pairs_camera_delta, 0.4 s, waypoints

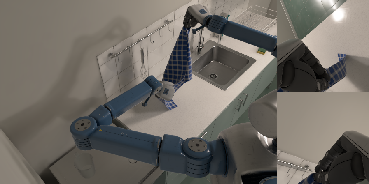R 291 -419 1441, -20 14 97, -29 -95 8, 0, tips 20 53 178, 30 70 178, 6 69 178, -18 70 173, -39 73 155. L 130 6 1521, -21 -8 97, -92 -32 -22, 0, tips 15 -58 176, 28 -69 178, 5 -74 179, -18 -70 173, -39 -73 155. Camera 1425, -6 -70 -72

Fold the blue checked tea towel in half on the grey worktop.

R: position x=+0 y=-5 z=+76 rotation rx=+7.2 ry=-2.5 rz=-9.0 thumb thumb_x=+2 thumb_y=+21 thumb_z=-7 index index_x=-1 index_y=-7 index_z=-3 middle middle_x=+1 middle_y=-3 middle_z=-2 ring ring_x=+0 ring_y=+0 ring_z=+0 little little_x=+0 little_y=+1 little_z=+0 | L: position x=-87 y=-33 z=-40 rotation rx=-6.4 ry=-4.9 rz=+10.1 thumb thumb_x=+10 thumb_y=-38 thumb_z=-17 index index_x=+0 index_y=+21 index_z=-9 middle middle_x=+2 middle_y=+14 middle_z=-7 ring ring_x=+0 ring_y=-1 ring_z=+0 little little_x=+0 little_y=+0 little_z=+0
